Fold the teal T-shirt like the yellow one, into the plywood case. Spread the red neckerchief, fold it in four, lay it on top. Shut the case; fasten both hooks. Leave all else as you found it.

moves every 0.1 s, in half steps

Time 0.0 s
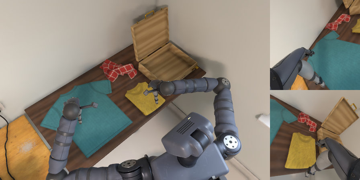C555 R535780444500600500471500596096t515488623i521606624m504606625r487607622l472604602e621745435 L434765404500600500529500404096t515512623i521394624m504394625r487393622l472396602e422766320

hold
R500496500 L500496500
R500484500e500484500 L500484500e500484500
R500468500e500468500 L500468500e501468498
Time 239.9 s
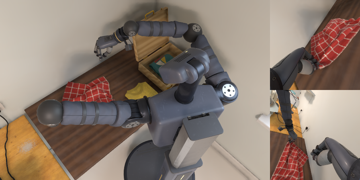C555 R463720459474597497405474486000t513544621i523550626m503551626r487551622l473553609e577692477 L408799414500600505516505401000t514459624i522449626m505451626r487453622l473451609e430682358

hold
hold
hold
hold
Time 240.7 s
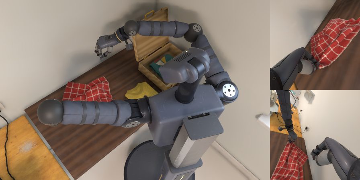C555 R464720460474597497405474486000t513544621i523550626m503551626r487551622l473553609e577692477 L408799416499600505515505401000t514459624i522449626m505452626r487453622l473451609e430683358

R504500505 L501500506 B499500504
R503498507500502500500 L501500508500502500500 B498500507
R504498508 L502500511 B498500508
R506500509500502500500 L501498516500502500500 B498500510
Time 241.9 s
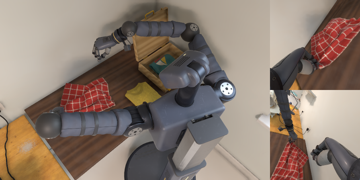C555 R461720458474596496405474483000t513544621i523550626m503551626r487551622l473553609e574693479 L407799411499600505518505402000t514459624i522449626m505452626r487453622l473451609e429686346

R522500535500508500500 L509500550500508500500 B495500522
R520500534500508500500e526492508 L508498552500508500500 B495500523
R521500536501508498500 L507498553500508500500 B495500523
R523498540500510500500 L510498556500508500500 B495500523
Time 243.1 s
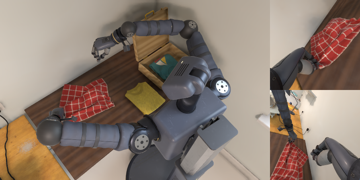C555 R461720457474596496405473482000t513544621i523550626m503551626r487551622l473553609e572692483 L406799410499600505519505402000t514459624i522449626m505452626r487453622l473451609e431689342

R523500538500508500500 L508500555500508500500 B495500520
R523500538500508500500 L509500553500508500500 B496500518
R522500535500508500500 L509498550500508500500 B496500517
R522500532501508498500 L510498546502506501500 B496500516
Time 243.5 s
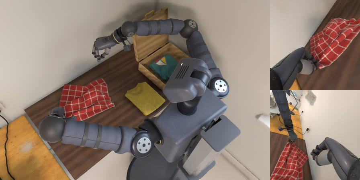C555 R461720457474596496405473483000t513544621i523550626m503551626r487551622l473553609e573693485 L407799411499600504518504402000t514459624i522449626m505452626r487453622l473451609e433688345

R519500528501508498500 L510500541502506501500 B497500515
R517498524500506500500 L508500537500506500500 B497500513
R516500526500506500500 L506500536500506500500 B497500511
R516500523500506500500 L506498533500506500500 B498500509
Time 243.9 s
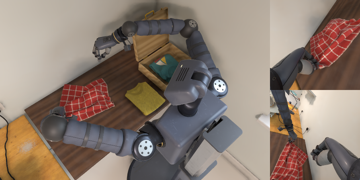C555 R462721458474597496405474484000t513544621i523550626m503551626r487551622l473553609e573693486 L407799412499600505517505402000t514459624i522449626m505452626r487453622l473451609e434689346

R515498517500504500500 L505498528500504500500 B499500507
R511500515500502500500e513494502 L506500523 B499500506
R509502511500502500500 L505500518500502500500
R509500508500504500500 L504500512500504500500 B499500502
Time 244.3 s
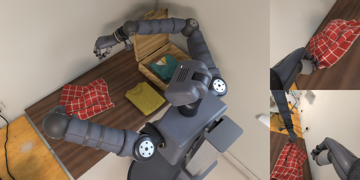C555 R463721459474597496405474485000t513544621i523550626m503551626r487551622l473553609e575692486 L408799414499600505517505402000t514459624i522449626m505452626r487453622l473451609e435689348

R507498507 L503500509
R505498506 L503500507
R503500502 L501500506
L500500503
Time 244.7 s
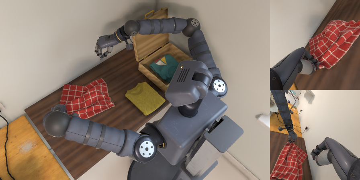C555 R464720460474596497405474486000t513544621i523550626m503551626r487551622l473553609e576692487 L408799415499600505516505401000t514459624i522449626m505451626r487453622l473451609e436689350

R500500500
hold
hold
hold
Le495508489
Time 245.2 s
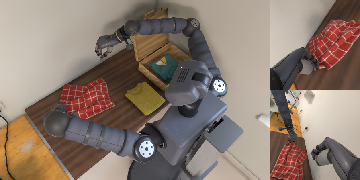C555 R464720460474597497405474486000t513544621i523550626m503551626r487551622l473553609e576692487 L408799416499600505515505401000t514459624i522449626m505451626r487453622l473451609e436689350

Le493512475
Le491516472
Le493514475
Le493514478
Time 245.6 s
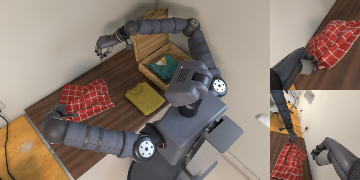C555 R464720460474597497405474486000t513544621i523550626m503551626r487551622l473553609e576692487 L408799416499600505516505401000t514459624i522449626m505451626r487453622l473451609e434692344

Le495512479
Le495512482
Le495512482
Le496512485
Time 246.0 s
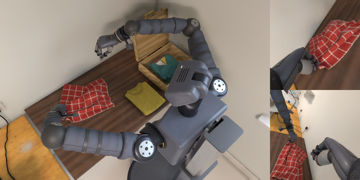C555 R464720460474596497405474486000t513544621i523550626m503551626r487551622l473553609e576692487 L408799416499600505516505401000t514459624i522449626m505451626r487453622l473451609e433694340

Le496512485
Le496514485
hold
Le498512486
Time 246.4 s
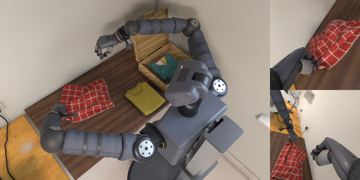C555 R464721460474597497405474486000t513544621i523550626m503551626r487551622l473553609e576692487 L408799416499600505516505401000t514459624i522449626m505451626r487453622l473451609e432697337

hold
Le497514483
Le495520482
Le497518481
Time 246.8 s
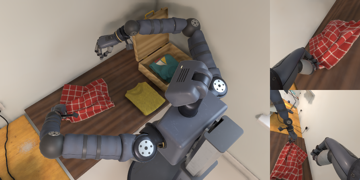C555 R464720460474596497405474486000t513544621i523550626m503551626r487551622l473553609e576692487 L408799416499600505515505401000t514459624i522449626m505451626r487453622l473451609e432700334

Le497518483
Le497524481
Le498524479
hold
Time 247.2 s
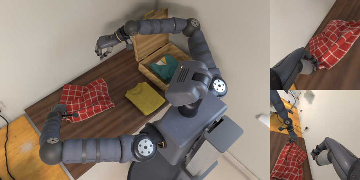C555 R464721460474597497405474486000t513544621i523550626m503551626r487551622l473553609e576692487 L408799416499600505516505401000t514459624i522449626m505451626r487453622l473451609e431704330

Le499508494
hold
hold
L500506497
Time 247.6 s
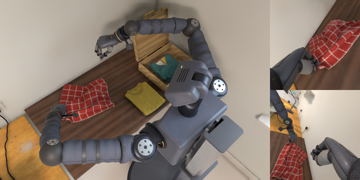C555 R464720460474596497405474486000t513544621i523550626m503551626r487551622l473553609e576692487 L408799416499600505516505401000t514459624i522449626m505451626r487453622l473451609e431705329

L499512494e499500504
L500516493e499496512
L499518494e500494514
L500520493e500496514
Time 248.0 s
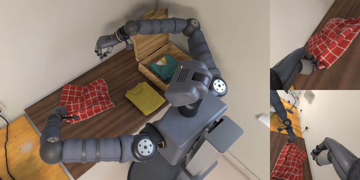C555 R464721460474597497405474486000t513544621i523550626m503551626r487551622l473553609e576692487 L408803414499600505516505401000t514459624i522449626m505451626r487453622l473451609e431705331

L499520492e500496514
L499516492e500494514
L497512493e499496512
L500508497e500498507
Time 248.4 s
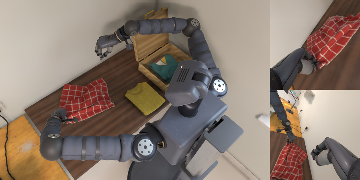C555 R464720460474597497405474486000t513544621i523550626m503551626r487551622l473553609e576692487 L408806413499600505516505401000t514459624i522449626m505451626r487453622l473451609e431704333

hold
hold
hold
L500498497
Lt504474487i498514493m500504496r500494501l498494501
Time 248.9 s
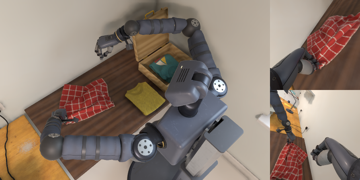C555 R464720460474597497405474486000t513544621i523550626m503551626r487551622l473553609e576692487 L408806413499600505516505401000t514459624i522449626m505451626r487453622l473451609e431704334

L501500496t502499497i499495499m499490498r500487501l498487501
L502500497t501516500i499481500m499477501r500475502l500479500
L502498497t500521501i497479500m500481500r500483500l501481499
L501498496t500520502i498482500m500486500r501492499l501489499
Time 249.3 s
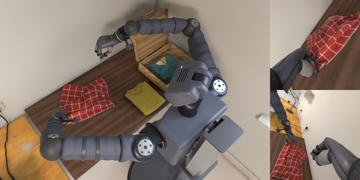C555 R464720460474597497405474486000t513544621i523550626m503551626r487551622l473553609e576692487 L408806412499600505516505401021t515470624i522435626m504433626r487432624l472432610e431704333

L501498496t500508501i499493500r500496498l501494499
Li500499500m500499500r500497499
L501498498t500499500
hold
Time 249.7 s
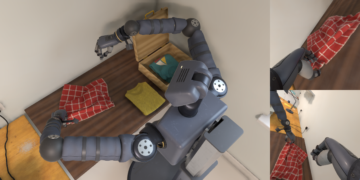C555 R464720460474597497405474486000t513544621i523550626m503551626r487551622l473553609e576692487 L408806411499600505516505401034t515478625i521428626m504429626r487428622l473426609e431704332

L501500498i500501500
hold
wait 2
L500482500
L500466500
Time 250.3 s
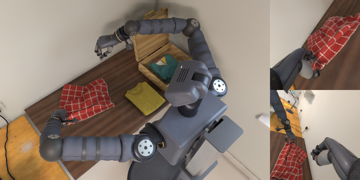C555 R464721460474597497405474486000t513544621i523550626m503551626r487551622l473553609e576692487 L408804411499600505516505401034t515478625i521429626m504429626r487428622l473426609e431702332

L500454503
L503448507
L503444509
L504442512
